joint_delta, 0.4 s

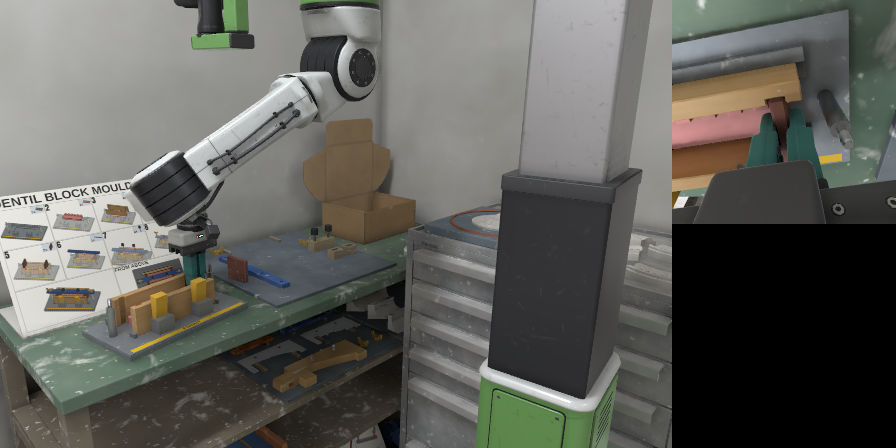R joints -82 63 108 111 -58 -84 -37, 659 104 70, 1 0 -100, 4 -100 0, 11. Torso joints 576. Base. Camera -297 795 515, 60 -75 -27, -78 -62 0

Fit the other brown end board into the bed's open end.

R500500500500500500500523 B500500500
